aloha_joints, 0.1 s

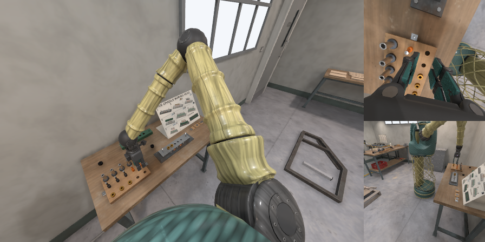R joints 123 27 33 125 -83 -42 -11, 575 -125 942, -1 0 -100, -100 -1 1, 35. Torso joints 750. Base. Camera 114 -57 1608, 57 -51 -64, -66 -75 0
[2.141, 0.463, 0.581, 2.175, -1.454, -0.737, -0.186, 0.31, 0.750, 0.000, 0.000, 0.000]

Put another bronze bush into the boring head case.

[2.102, 0.379, 0.626, 2.159, -1.464, -0.719, -0.097, 0.31, 0.750, 0.000, 0.000, 0.000]
